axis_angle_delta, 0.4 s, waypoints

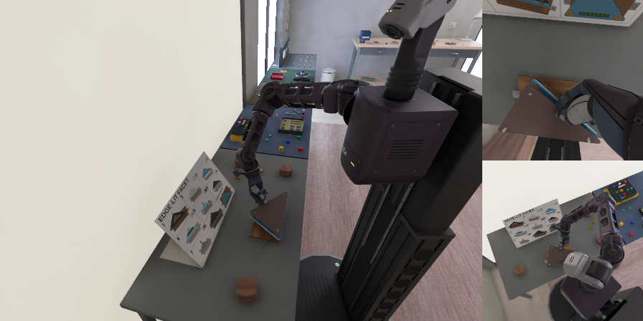R 339 -110 818, -57 73 -37, 20 -31 -93, 0, tips 12 37 104, 20 44 105, 5 45 105, -9 36 47, -18 35 43. Base. Camera 406 544 1501, 2 -81 -59, -100 -1 -3

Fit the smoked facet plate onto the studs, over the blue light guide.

position: 0.0 0.0 -0.1; rotation: -0.76 -0.64 -0.09 2.1; thumb: 0.5 3.6 -2.4; index: -0.5 -1.7 -1.0; middle: -0.2 -2.1 -1.5; ring: 0.1 -0.1 0.1; little: 0.1 -0.1 0.1
base: 0.0 0.0 0.0
